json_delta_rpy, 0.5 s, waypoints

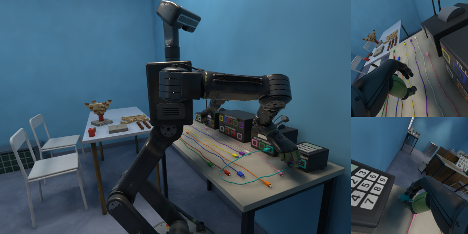R 505 -78 43, 23 -11 -97, 25 -95 17, 10, tips 15 34 124, 24 59 126, 6 57 125, -10 43 56, -22 42 51. L 210 391 96, 3 13 -99, 61 -78 -8, 27, tips 15 -26 124, 23 -68 125, 6 -68 125, -10 -40 66, -22 -39 59. Base. Camera 91 -815 444, -8 97 -24, 100 7 -5

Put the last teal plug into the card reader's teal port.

{"right": {"position": {"x": 20.4, "y": 10.1, "z": 0.4}, "rotation": {"roll": 0.1, "pitch": -0.4, "yaw": 0.5}, "grip": 0.00, "thumb": {"thumb_x": 1.2, "thumb_y": 19.3, "thumb_z": -7.0}, "index": {"index_x": -1.5, "index_y": -9.9, "index_z": -4.2}, "middle": {"middle_x": -0.3, "middle_y": -8.1, "middle_z": -3.9}, "ring": {"ring_x": -0.1, "ring_y": 0.2, "ring_z": -0.1}, "little": {"little_x": 0.7, "little_y": -0.8, "little_z": 0.6}}, "left": {"position": {"x": 0.1, "y": 0.1, "z": -0.1}, "grip": 0.28, "thumb": {"thumb_x": 0.1, "thumb_y": -0.2, "thumb_z": 0.1}, "index": {"index_x": 0.7, "index_y": -0.7, "index_z": -0.2}, "middle": {"middle_x": 0.3, "middle_y": -0.4, "middle_z": -0.1}, "ring": {"ring_x": 0.0, "ring_y": 0.1, "ring_z": 0.0}, "little": {"little_x": 0.2, "little_y": 0.0, "little_z": 0.0}}, "base": {"forward": 0.1, "left": 0.2, "turn_left": 0.0}}
